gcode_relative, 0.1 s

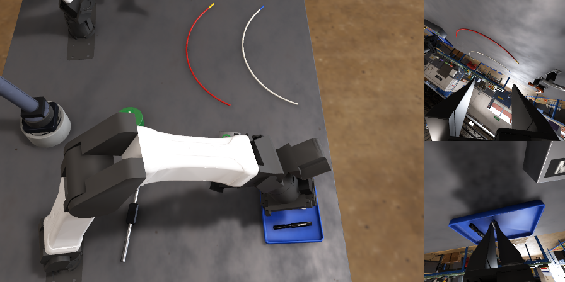R 498 -241 18, 41 -4 -91, 10 99 0, 6. L 303 351 124, 70 -45 -55, 29 89 -36, 75. Camera 341 -490 828, 4 45 -89, 100 -9 0

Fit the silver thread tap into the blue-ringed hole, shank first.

T1 G91 G1 X-1.0 Y0.3 Z6.0 A-0.3 B0.7 C0.6 S0.0
